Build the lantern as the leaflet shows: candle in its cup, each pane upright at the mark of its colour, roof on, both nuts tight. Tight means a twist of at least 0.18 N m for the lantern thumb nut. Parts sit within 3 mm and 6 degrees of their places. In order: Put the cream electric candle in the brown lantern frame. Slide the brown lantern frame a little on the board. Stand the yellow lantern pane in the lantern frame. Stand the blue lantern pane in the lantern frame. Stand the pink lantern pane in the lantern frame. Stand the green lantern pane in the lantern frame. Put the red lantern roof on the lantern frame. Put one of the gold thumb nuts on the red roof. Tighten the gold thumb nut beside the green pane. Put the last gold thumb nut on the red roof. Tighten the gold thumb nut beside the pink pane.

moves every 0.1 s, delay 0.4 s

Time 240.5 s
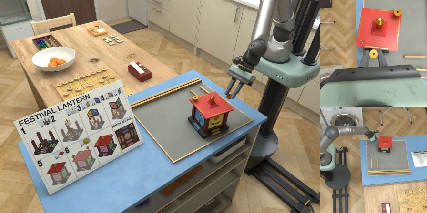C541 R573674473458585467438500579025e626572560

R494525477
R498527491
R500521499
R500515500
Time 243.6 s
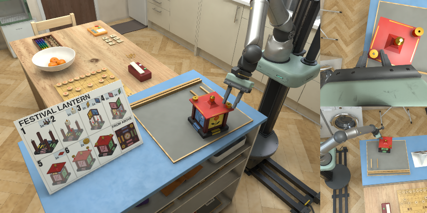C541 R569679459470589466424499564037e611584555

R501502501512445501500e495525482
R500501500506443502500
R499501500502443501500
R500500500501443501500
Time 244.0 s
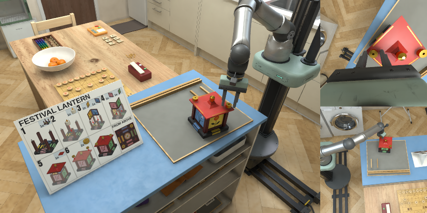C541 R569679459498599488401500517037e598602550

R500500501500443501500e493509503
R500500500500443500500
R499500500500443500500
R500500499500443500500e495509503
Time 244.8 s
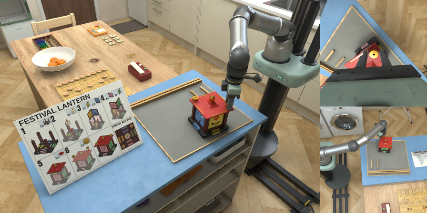C541 R569680459500600501501501400037e594614546

hold
hold
hold
R500501500500524500500e501499499
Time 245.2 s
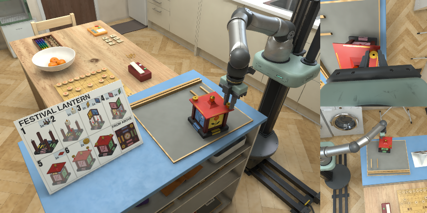C541 R569680459500600500557500418024e592616547

R500502500500548500500
R500502500500556500500
R500502500501557500500e505494497
R500502500501557500500
R500502500500556500500
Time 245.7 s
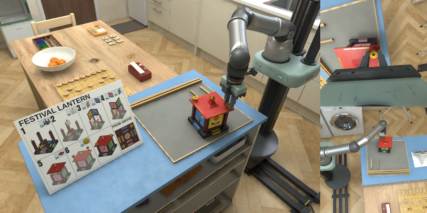C541 R569680459500600500535500406023e592616547

R500502500500556500500
R500502500500557499500e505494497
R500502500500556499500
R500502500500556499500
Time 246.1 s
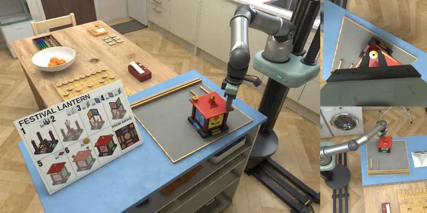C541 R569680459500600500450500413023e595612546

R500502500500556499500e506493496
R500502500500557499500
R500502500500557499500
R500502500500556499500e507494496
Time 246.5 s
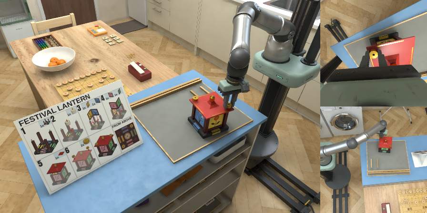C541 R569680459500600500402500481023e598608544

R500502500500556500500
R500502500500557500500
R500502500500556499500e507495495
R500502500500556499500
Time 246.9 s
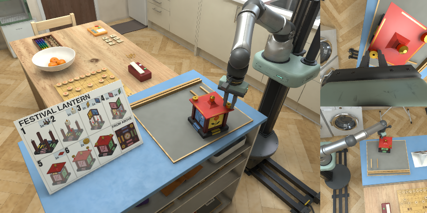C541 R569680459500600500423500564023e602604542

R500502500500557500500
R500502500500556500500
R500502500500556500500e508496495
R500502500500557500500
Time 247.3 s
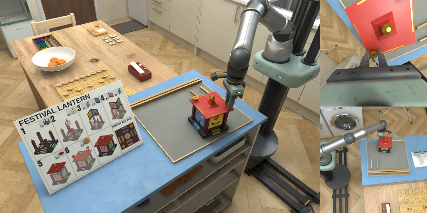C541 R569680459500600500499500600023e605601540

R500502500500556500500
R500502500500552500500
R500502500500532500500
R500502500500511500500
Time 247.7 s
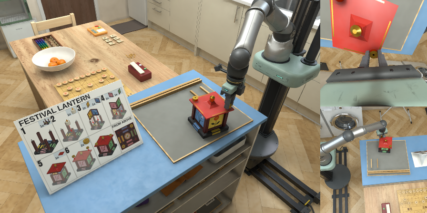C541 R569680459500600500576500565023e610599537

hold
hold
R500502500500499500511
hold
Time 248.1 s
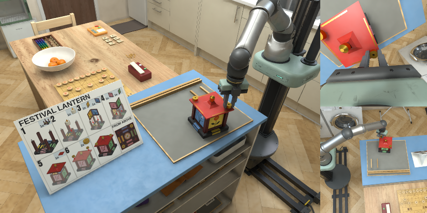C541 R569680459500600500599500510023e614597535

hold
hold
R500500499500496500500
R500500500500476500500e493503504
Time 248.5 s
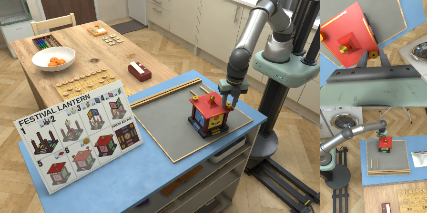C541 R569680459500600500600500509034e614597534

R500500500500455500500
R499500500500446500500
R500500500500445500500
R500500500500445500500e488505508
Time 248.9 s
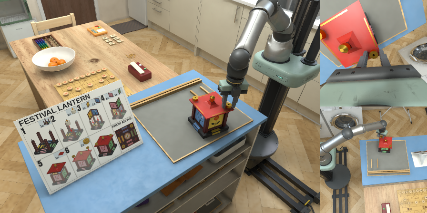C541 R569681459500600500598500517034e614597534

R500500500500445500500
R500500500500445500500
R501500500500444500500
R500499500500444500500e490508506
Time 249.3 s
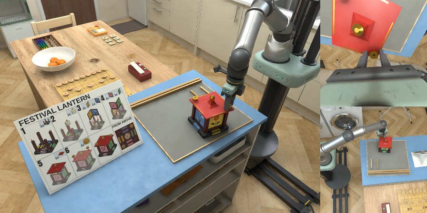C541 R569680459500600500555500584034e610599537

R500500500500445500500
R500501500500445500500
R501500500500445500500
R500500500500445500500e490510505
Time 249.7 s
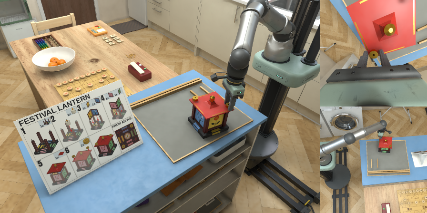C541 R570680459500600500472500596034e605601540

R500500500500444500500
R500500500500445500500
R500500500500445500500
R500500500500444500500e492510504
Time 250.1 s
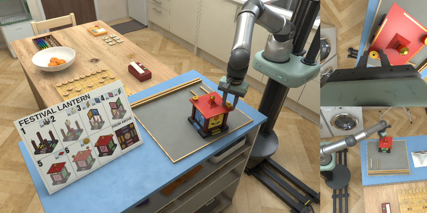C541 R570680459500600500409500542034e601604543

R500500500500445500500
R500500500500445501500
R500500500500444501500e494509503
R500500500500445500500
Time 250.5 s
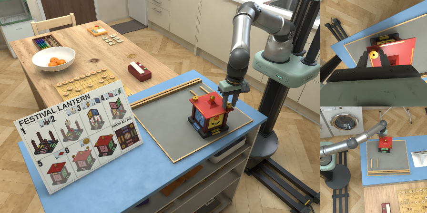C541 R570680459501600500409501459034e598608544

R499500500500449500466
R500500500500468500500
hold
R500500500500499500500
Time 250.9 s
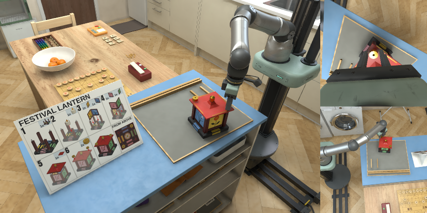C541 R570680459500600500471500404034e595613546

R500500500500504500500
R500500500500523500500
R500500500500543500500e502495499
R500500500500552500500
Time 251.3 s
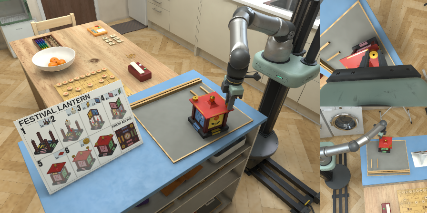C541 R569680459500600500510500400023e593614546

R500500500500553500500
R500500500500553500500
R500500500500553500500e505494498
R500500500500553500500
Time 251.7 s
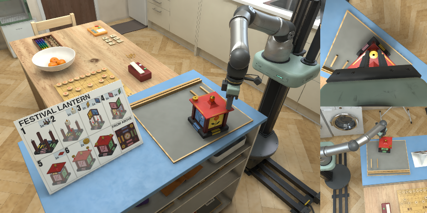C541 R569680459500600500466500406023e594613546

R500500500500554500500
R500500500500554500500
R500500500500553500500e506494497
R500500500500553500500
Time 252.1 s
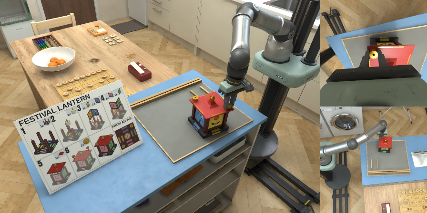C541 R569680459500600500408500461023e597609545

R500500500500553500500
R500500500500553500500
R500500500500553500500
R500500500500553500500e506494496
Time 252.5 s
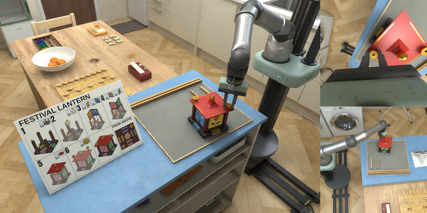C541 R569680459500600500409500541023e600606543

R500500500500554500500
R500500500500554500500
R500500500500553500500
R500500500500553500500e508496495
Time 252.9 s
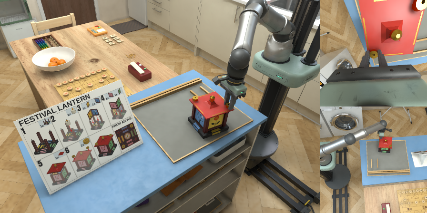C541 R569680459500600500468500595023e604602541

R500500500500553500500
R500500500500553500500
R500500500500553500500
R500500500500553500500
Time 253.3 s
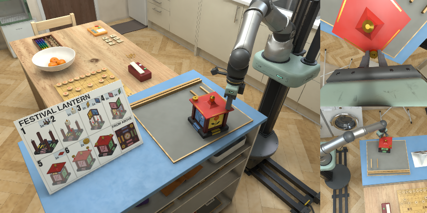C541 R569680459500600500548500588023e608600538

R500500500500550500500e507497495
R500500500500531500500
R500500500500510500500
hold
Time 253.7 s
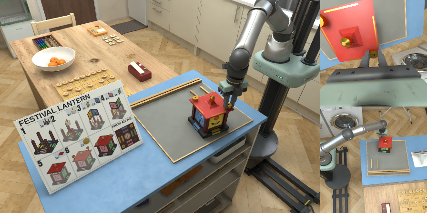C541 R569680459500600500597500524023e612598535

hold
R500500500500500500511
hold
hold
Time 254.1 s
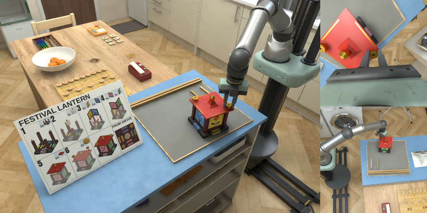C541 R569680459500600500599500487023e614597534

hold
R500500500500487500500
R500500500500465500500
R500500500500450500500
R500500500500446500500e489505508
